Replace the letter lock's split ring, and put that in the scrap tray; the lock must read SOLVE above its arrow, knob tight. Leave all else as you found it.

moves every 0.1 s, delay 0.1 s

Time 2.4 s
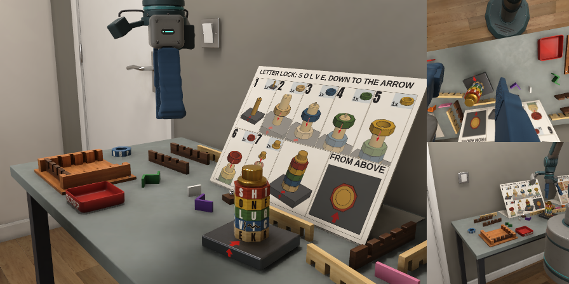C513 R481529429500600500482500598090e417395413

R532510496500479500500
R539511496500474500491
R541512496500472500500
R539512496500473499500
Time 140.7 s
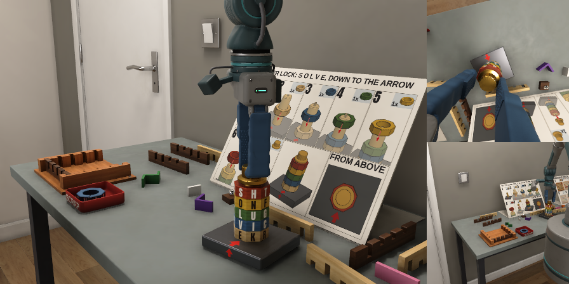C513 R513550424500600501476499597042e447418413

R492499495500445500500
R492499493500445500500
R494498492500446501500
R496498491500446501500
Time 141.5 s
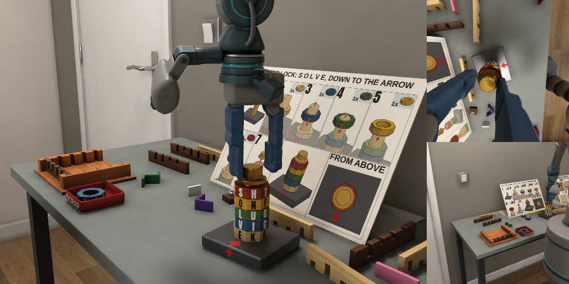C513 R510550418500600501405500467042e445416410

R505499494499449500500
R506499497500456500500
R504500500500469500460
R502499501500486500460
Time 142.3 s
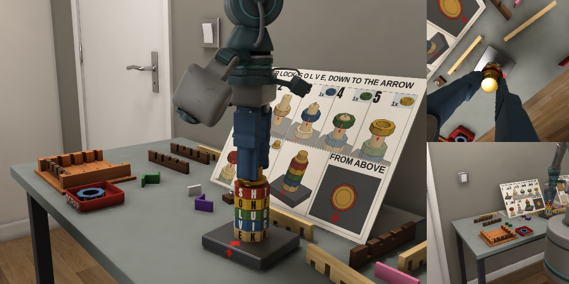C513 R513550416500600500456500410031e446417409

R498499501500509500500
R496499502500524500500
R495499503500539500500
R495499505500548500500
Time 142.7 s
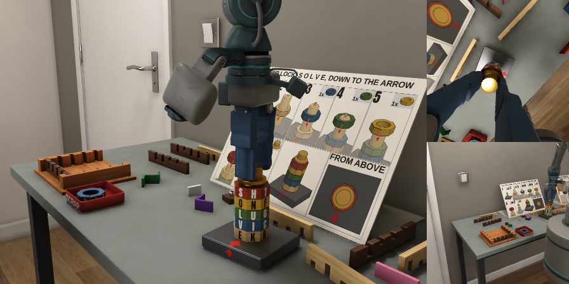C513 R512550416500600500435499424031e446417409

R496499506500553500500
R497499507500555500500
R498499507500555499500
R500499507501554499500
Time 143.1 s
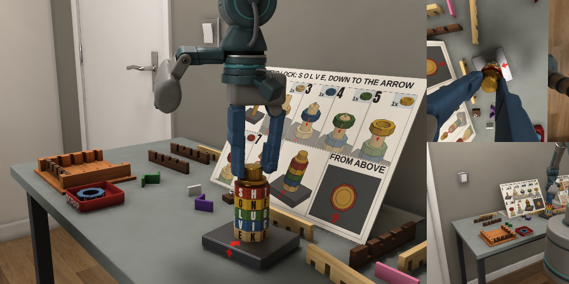C513 R510550419499600499400499493031e446416411

R501499507501554499500
R503499506501555499500
R504499506500555499500
R505499504500555498500
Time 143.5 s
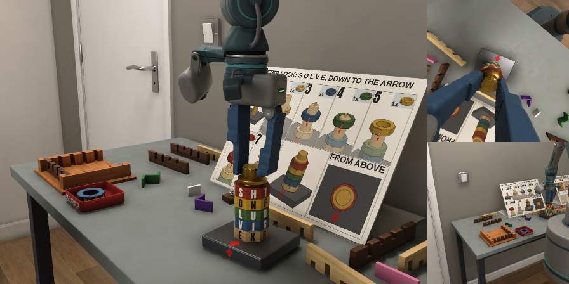C513 R511550422498600500428499569031e446417412

R506499503500555498500
R507499501500554498500
R507499500499554498500
R507499498499555499500
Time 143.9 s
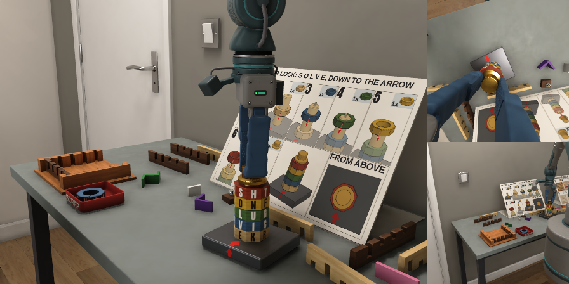C513 R514550423499600501502499600031e447418413

R506499497499555499500
R505499495499554499500
R504499494499554499500
R503499493498555499500
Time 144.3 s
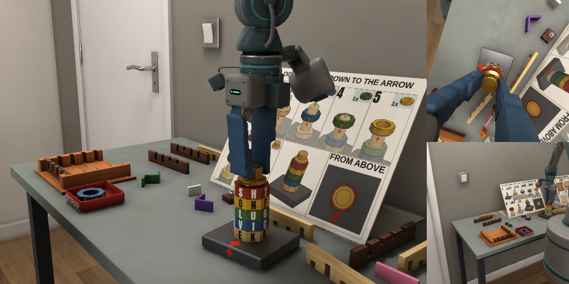C513 R517550422500600501575499566031e448420412

R502499492498555500500
R500499492499554500500
R499499492499554500500
R497499492499555500500
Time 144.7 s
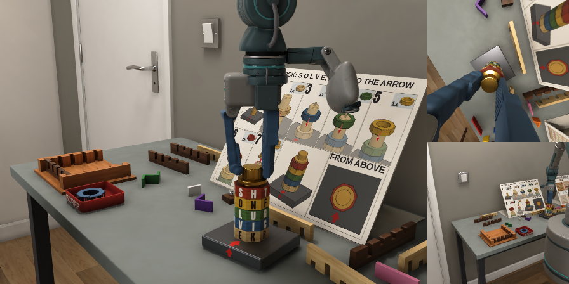C513 R518550419500600501599500489031e449420411

R496499493499551500500
R495499495499544500500
R496499496499531500500
R498499498499514500500
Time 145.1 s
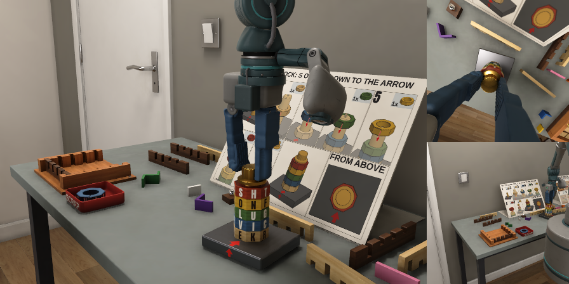C513 R517550416500600500568500427031e448419409

hold
R499499500499500500500
hold
hold
R499499500500500500514
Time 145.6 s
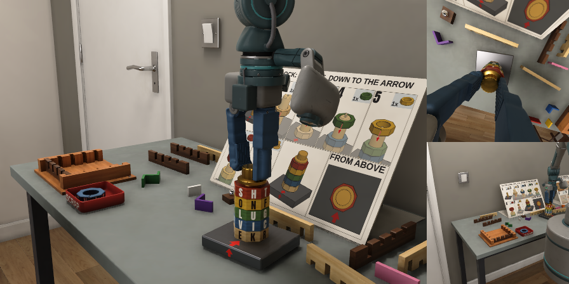C513 R517550416500600500563500422031e448419409

R499499500500500500511
hold
R499498500
R500498500500491500500
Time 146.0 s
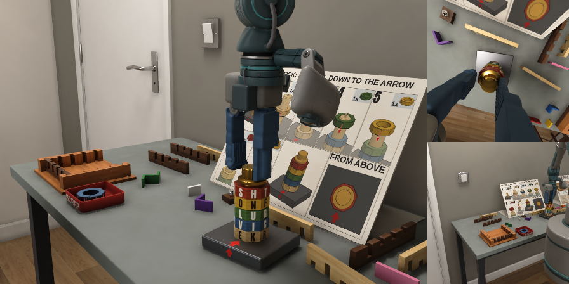C513 R517550416500600500563500422042e449419409

R503498501500476500500
R505498503500462500500
R504498506500452500500
R502499508500446500500
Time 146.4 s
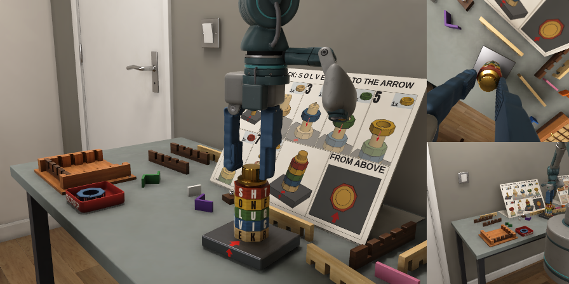C513 R519550417500600500589500455042e449420410

R500499509500445500500
R498499509500445500500
R496498509501445500500
R494498508501445500500
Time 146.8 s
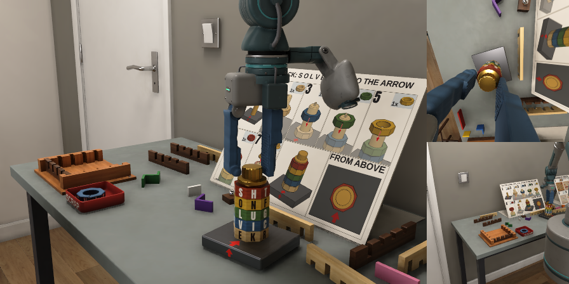C513 R519550421500600499593500536042e449421412

R493498507501446500500
R492499505500446500500
R491499504500445500500
R490499502500445501500
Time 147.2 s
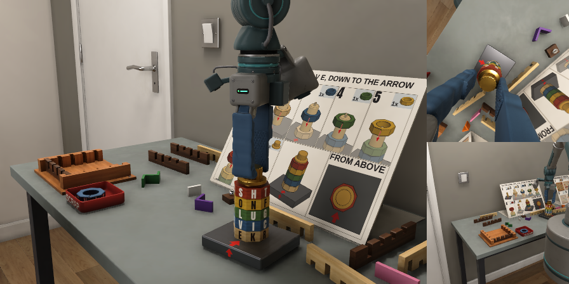C513 R516550424501600500537500593042e448419413

R490498500500445501500
R490499498500445501500
R491499497501446501500
R492499495501446501500
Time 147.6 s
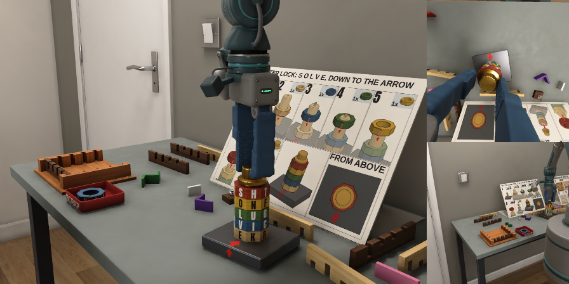C513 R512550424500600500456500590042e446417413

R493499493500445500500
R494499492500445500500
R495498491500446501500
R498498491499446501500
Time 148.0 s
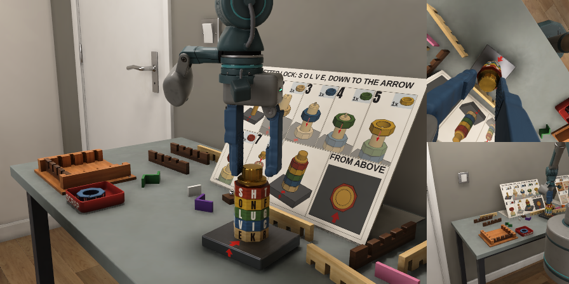C513 R510550421500600501404500529042e445416412

R500499491499445500500
R501499491500445500500
R502499492500445500500
R505499494500449500500
